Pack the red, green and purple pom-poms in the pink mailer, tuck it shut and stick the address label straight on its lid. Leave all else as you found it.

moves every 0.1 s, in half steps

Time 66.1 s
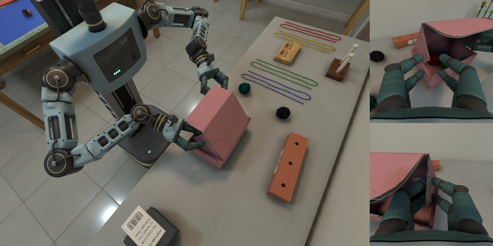C560 R503643314588527461458504409000t519492631i519507630m481506631r481492631e388643301 L522641364535530411407495462028t519522631i519478631m481478631r481522631e508636489

L489462539540518478500
Rt500509495m500490495r500515492 L491458532541518477500
R498500501 L490456525540518476500
L488454516538518477500
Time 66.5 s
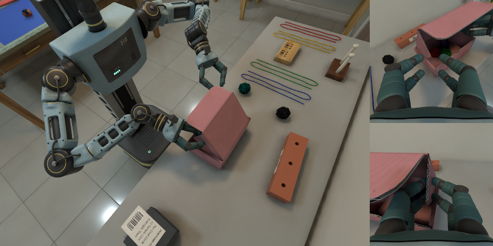C560 R503643314588527461458504409000t519493631i519507630m481506631r481492631e388643301 L521635370531545416405515473028t519522631i519478631m481478631r481522631e510627490

L485452508540518478500
L485450498541518477500
L482450489541518477500
L483450480540518476500
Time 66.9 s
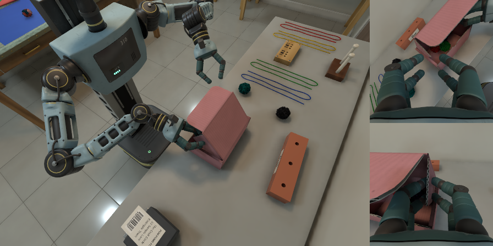C560 R503643314588527461458504409000t519492631i519507630m481506631r481492631e388643301 L518627371530562427407535491028t519522631i519478631m481478631r481522631e516623480

L481450472540518476500
L480450459540516476500
L479450449540516476500
L477454438538516477500
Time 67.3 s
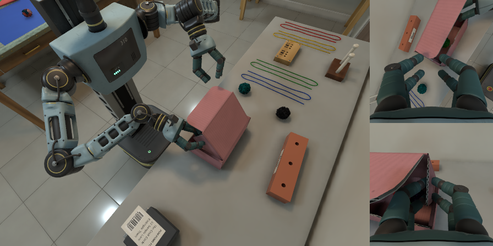C560 R503643314588527460458504409000t519492631i519507630m481506631r481492631e388643301 L515618365533573440413547511028t519522631i519478631m481478631r481522631e520615461

L475458429538518477500
L473466415538518477500
L471474403538518477500
L470490393537516475500
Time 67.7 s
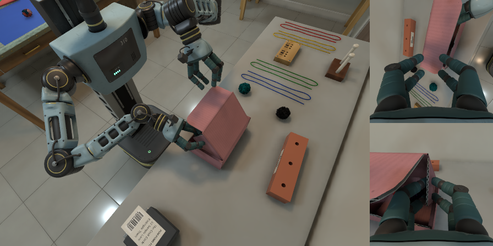C560 R503643314588527460458504409000t519492631i519507630m481506631r481492631e388643301 L511613351537582455422553532028t519522631i519478631m481478631r481522631e517603438

L470504390534514478500
L475520405525512483500
L481530429516508488500
Ri500492497m500489496 L491532460506506492500
